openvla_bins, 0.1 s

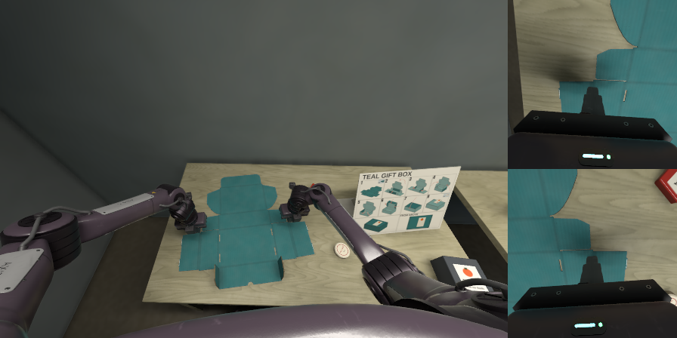R 159 222 865, -3 59 80, 99 -11 12, 0. L -240 259 833, 2 59 80, 100 -8 4, 0. Base. Camera 861, 0 -64 -77

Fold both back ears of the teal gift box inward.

130 127 137 124 128 126 1 124 127 137 124 128 129 0 128 128 128
